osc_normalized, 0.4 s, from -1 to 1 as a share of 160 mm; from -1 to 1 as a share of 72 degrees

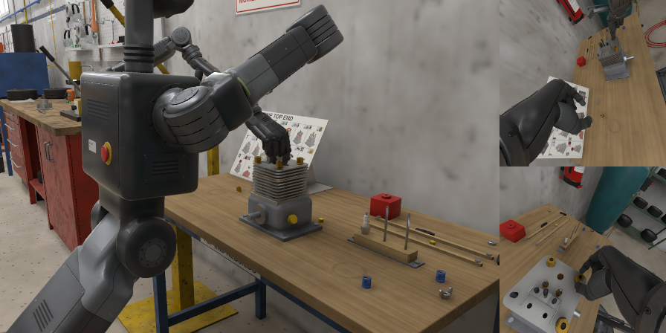R 378 -51 972, 25 3 -97, 12 -99 0, 10, tips 14 30 124, 16 64 125, 6 45 62, -10 43 56, -22 42 51. L 411 365 1112, 0 0 -100, -50 87 0, 14, tips 16 -27 124, 15 -68 125, 6 -44 74, -10 -41 66, -22 -39 60. Base. Camera -352 -892 1233, 58 78 -24, 80 -60 -1

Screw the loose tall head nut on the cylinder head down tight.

[0.007, -0.015, -0.001, 0.000, 0.002, 0.600, 0.76, 0.007, -0.002, 0.003, -0.003, 0.000, 0.000, 0.000, -0.009, 0.060, 0.001, -0.019, 0.045, 0.000, -0.014, 0.037, 0.000, 0.000, 0.000, 0.000, 0.000, 0.000, 0.71, 0.000, 0.000, 0.000, 0.000, 0.000, 0.000, 0.000, 0.000, 0.000, 0.000, 0.000, 0.000, 0.000, 0.000, 0.000, 0.000, 0.000, 0.000]
